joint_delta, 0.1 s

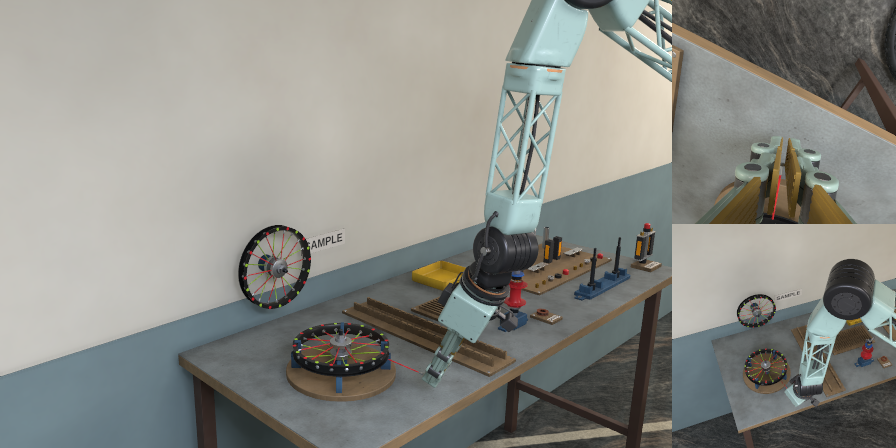R joints -14 53 121 -115 23 -30, 759 65 55, 33 -28 -90, 39 91 -14, 5. Torso joints 260. Base. Camera 802 1319 733, 12 -95 -28, -99 -12 0

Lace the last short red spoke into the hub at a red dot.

R504500495491491501495
